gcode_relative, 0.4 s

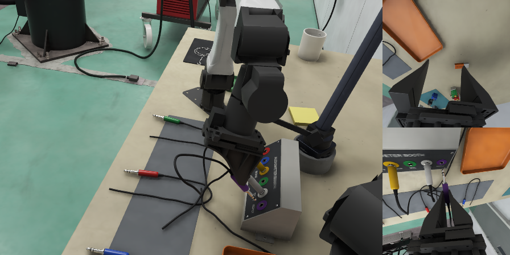R 276 28 113, 30 6 -95, 55 81 23, 12. L 398 298 129, 1 1 -100, 1 100 1, 75. Camera 671 328 582, -52 -60 -61, -80 60 9

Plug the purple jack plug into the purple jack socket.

T1 G91 G1 X-5.7 Y6.1 Z-1.4 A0.3 B0.0 C0.0 S1.8
